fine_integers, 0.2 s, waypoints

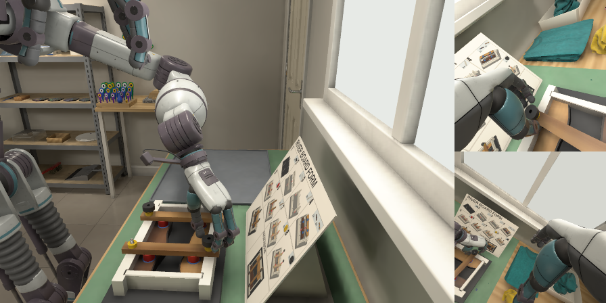R 498 -461 532, 0 0 -100, 100 0 0, 119, tips 21 -14 152, 30 130 154, 6 130 155. L 623 -253 108, -2 -1 -100, -77 64 1, 41, tips 21 -27 153, 33 -89 154, 9 -89 154. Base. Camera 699 -873 561, -5 93 -36, 100 5 -1
49780,-46104,53238,-22223,-22200,-14,11900,2128,-1358,15191,2994,12958,15361,574,13026,15452,62303,-25343,10841,13178,-28279,-18,4104,2118,-2713,15294,3325,-8855,15436,875,-8859,15440,0,0,0

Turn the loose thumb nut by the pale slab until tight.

49762,-46142,53232,-22227,-22201,-13,11900,2124,-1353,15192,2996,12954,15362,572,13023,15453,62234,-25447,10741,18837,-25010,-33,4151,2091,-2636,15285,3326,-8870,15439,873,-8884,15423,-16,11,0
